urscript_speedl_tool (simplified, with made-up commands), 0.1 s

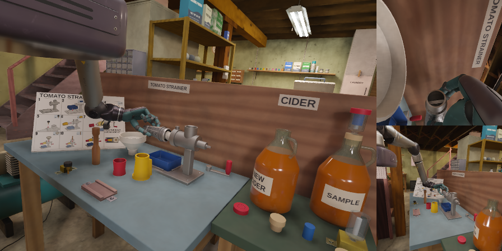R -126 208 818, 81 54 -23, 50 -42 75, 32, tips 16 19 124, 24 65 125, 7 68 125, -10 43 56, -22 42 51. Camera 1110, 2 21 98, 100 -9 0

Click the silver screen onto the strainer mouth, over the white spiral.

speedl(in_tool([-0.037, -0.004, 0.047, 0.00, 0.00, 0.00]), a=5)
rq_move(210)
set_thumb([0.000, 0.000, 0.000])
set_index([0.000, 0.000, 0.000])
set_middle([0.000, 0.000, 0.000])
set_ring([0.000, 0.000, 0.000])
set_little([0.000, 0.000, 0.000])
